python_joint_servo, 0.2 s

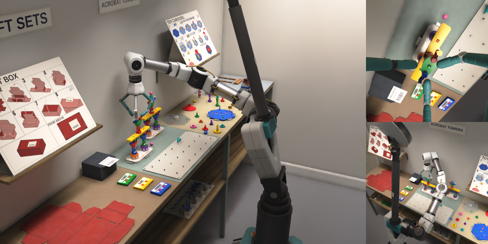R joints 129 6 -85 48 -80 109 48, 699 47 185, 0 0 -100, -100 6 0, 38, tips 0 -25 167, 22 13 167, -21 13 168. Torso joints 127. Camera -229 1682 1002, 35 -84 -40, -92 -39 0
arm.servo_j([2.252, 0.103, -1.481, 0.832, -1.394, 1.894, 0.835])
arm.gripper.move(0.038)
arm.move_thumb(0.000, -0.025, 0.167)
arm.move_index(0.022, 0.013, 0.167)
arm.move_middle(-0.021, 0.013, 0.168)
torso.move(0.127)

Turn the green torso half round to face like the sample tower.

arm.servo_j([2.222, 0.133, -1.482, 0.909, -1.397, 1.865, 0.878])
arm.move_middle(-0.022, 0.013, 0.168)
